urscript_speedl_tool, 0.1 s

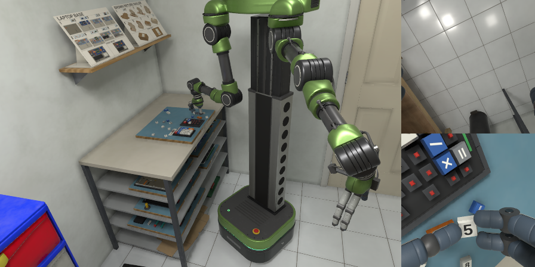R -126 834 1784, -31 89 34, -64 -46 61, 11, tips 0 -14 129, 12 14 131, -12 14 130. L 383 611 559, 0 100 1, 78 0 63, 126, tips 0 75 145, 12 -74 147, -12 -74 147. Base. Camera 906, -5 49 87, 100 10 0

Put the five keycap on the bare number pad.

speedl(in_tool([0.062, -0.084, -0.017, 0.39, -0.08, 1.57]), a=5) # right
rq_move(255) # right
set_thumb([0.000, 0.000, 0.000]) # right
set_index([0.000, 0.000, 0.000]) # right
set_middle([0.000, 0.000, 0.000]) # right
speedl(in_tool([0.000, 0.000, 0.000, 0.00, 0.00, 0.00]), a=5) # left
rq_move(0) # left
set_thumb([0.000, 0.000, 0.000]) # left
set_index([0.000, 0.000, 0.000]) # left
set_middle([0.000, 0.000, 0.000]) # left
set_base([0.000, 0.000, 0.00])
